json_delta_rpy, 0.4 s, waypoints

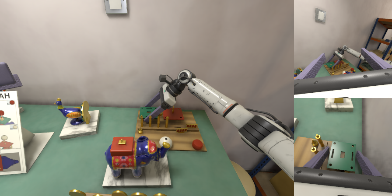R 633 -148 37, 18 62 -76, 96 -28 0, 96. L 379 143 380, 51 -86 -7, -78 -49 38, 128. Base. Camera 156 -22 464, 80 -21 -56, -25 -97 0

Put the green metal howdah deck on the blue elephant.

{"right": {"position": {"x": 0.0, "y": 0.0, "z": 0.1}, "grip": 0.58}, "base": {"forward": -0.1, "left": 0.0, "turn_left": 0.0}}
